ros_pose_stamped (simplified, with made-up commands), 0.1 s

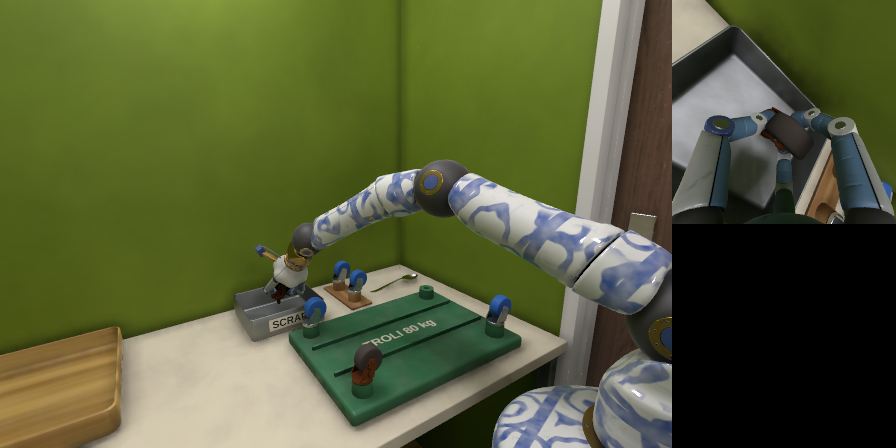R 844 13 75, 69 -11 -71, -1 -99 14, 22, tips 0 -19 144, 14 9 143, -18 11 145. Base. Camera 63 504 486, 72 -65 -25, -68 -73 -4
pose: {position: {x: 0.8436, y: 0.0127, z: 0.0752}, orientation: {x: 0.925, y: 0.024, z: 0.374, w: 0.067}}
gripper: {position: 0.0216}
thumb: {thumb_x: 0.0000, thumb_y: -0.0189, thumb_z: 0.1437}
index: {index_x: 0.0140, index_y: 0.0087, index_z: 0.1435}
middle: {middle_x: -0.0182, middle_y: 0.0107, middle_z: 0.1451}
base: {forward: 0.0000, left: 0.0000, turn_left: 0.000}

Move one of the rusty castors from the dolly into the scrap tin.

pose: {position: {x: 0.8442, y: 0.0124, z: 0.0548}, orientation: {x: 0.925, y: 0.024, z: 0.374, w: 0.066}}
gripper: {position: 0.0068}
thumb: {thumb_x: -0.0010, thumb_y: 0.0082, thumb_z: 0.1277}
index: {index_x: -0.0126, index_y: -0.0081, index_z: 0.1229}
middle: {middle_x: 0.0178, middle_y: -0.0162, middle_z: 0.1091}
